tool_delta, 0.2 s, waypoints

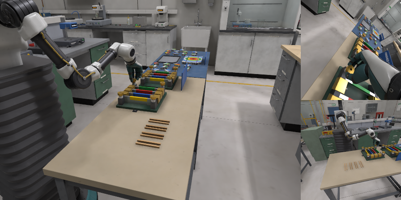R -115 440 1236, 0 100 0, 27 0 96, 24, tips 15 28 124, 21 65 126, 4 68 126, -12 59 122, -27 61 109. Base. Camera 1381, -1 43 90, 100 1 0

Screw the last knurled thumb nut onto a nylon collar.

R499503501500500592485t500503499i500498499m500495499l500501500 B501500500
